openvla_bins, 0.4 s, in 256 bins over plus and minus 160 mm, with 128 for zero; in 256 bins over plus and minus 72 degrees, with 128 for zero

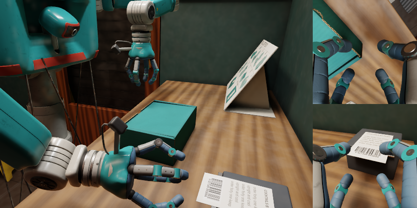R 36 125 369, 99 11 1, -10 91 -41, 54, tips 0 -34 123, 34 0 123, 0 34 123, -34 0 123. L -50 -81 737, -2 94 34, -96 -11 27, 48, tips 0 31 123, 31 0 123, 0 -31 123, -31 0 123. Base. Camera 340, 1 -94 -35

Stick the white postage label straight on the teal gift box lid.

137 133 128 129 129 128 95 128 132 127 122 128 127 128 122 127 133 128 127 128 128 128 128 128 128 98 128 128 128 128 128 128 128 128 128 128 128 128 128 128 128
